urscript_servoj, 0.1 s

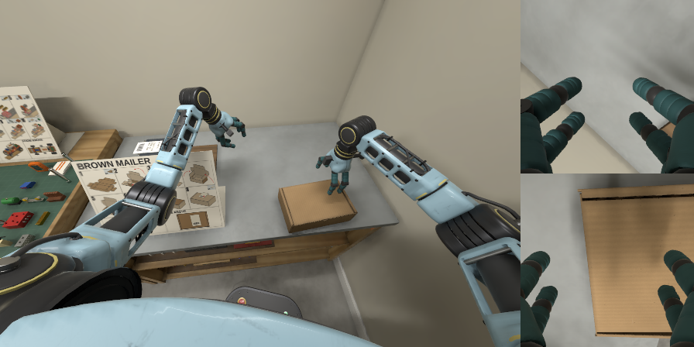R joints 63 30 -65 79 64 -92 -159, 555 -156 922, 5 2 -100, -93 -36 -6, 100, tips 19 -58 131, 19 58 131, -19 58 131, -19 -58 131. L joints 44 18 -11 76 40 -92 -32, 638 218 979, 36 -33 -87, -64 59 -49, 44, tips 18 30 131, 19 -30 131, -19 -30 131, -19 30 131. Torso joints 741. Base. Camera 129 15 1434, 60 12 -79, 20 -98 0
servoj([1.1026, 0.5162, -1.1347, 1.3718, 1.1177, -1.6079, -2.7682]) # right
rq_move(28) # right
set_thumb([0.019, -0.058, 0.131]) # right
set_index([0.019, 0.058, 0.131]) # right
set_middle([-0.019, 0.058, 0.131]) # right
set_ring([-0.019, -0.058, 0.131]) # right
servoj([0.7667, 0.3055, -0.1919, 1.3238, 0.6915, -1.6072, -0.5541]) # left
rq_move(156) # left
set_thumb([0.018, 0.030, 0.131]) # left
set_index([0.019, -0.030, 0.131]) # left
set_middle([-0.019, -0.030, 0.131]) # left
set_ring([-0.019, 0.030, 0.131]) # left
set_torso([0.741])
set_base([0.000, 0.000, 0.0000])

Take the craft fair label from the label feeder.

servoj([1.1023, 0.5176, -1.1359, 1.3764, 1.1123, -1.6048, -2.7639]) # right
rq_move(27) # right
servoj([0.8423, 0.3765, -0.1575, 1.1666, 0.7210, -1.5963, -0.6635]) # left
set_ring([-0.019, 0.029, 0.131]) # left
set_base([0.000, 0.000, 0.0004])
